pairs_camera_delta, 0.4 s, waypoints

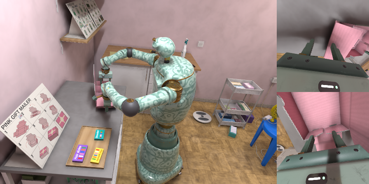R -284 -63 1602, -10 85 51, -98 0 -20, 60. L -231 107 1347, -17 62 76, -16 -78 60, 56. Base. Camera 877, 10 -85 -51

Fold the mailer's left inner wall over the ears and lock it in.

R: position x=+1 y=+7 z=+6 rotation rx=+0.0 ry=+0.2 rz=-0.1 grip=+1 | L: position x=-10 y=-47 z=+35 rotation rx=-2.3 ry=-0.4 rz=+0.2 grip=-6 | base forward=+0 left=+0 turn_left=+0.0
